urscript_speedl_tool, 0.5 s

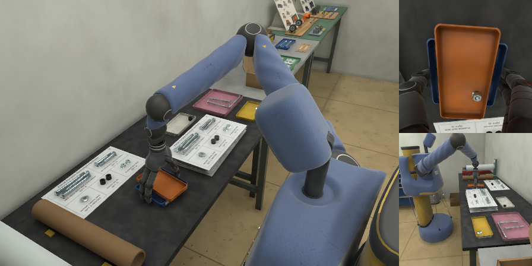R -166 858 938, -1 100 0, -64 -1 -77, 145, tips 0 -84 177, 15 83 178, -15 83 178. Base. Camera 881, -1 55 83, 100 2 0

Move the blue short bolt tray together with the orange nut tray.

speedl(in_tool([-0.011, -0.005, -0.098, 0.01, 0.01, 0.00]), a=5)
rq_move(38)
set_thumb([0.000, 0.000, 0.000])
set_index([0.000, 0.000, 0.000])
set_middle([0.000, 0.000, 0.000])
set_base([0.000, 0.000, 0.000])
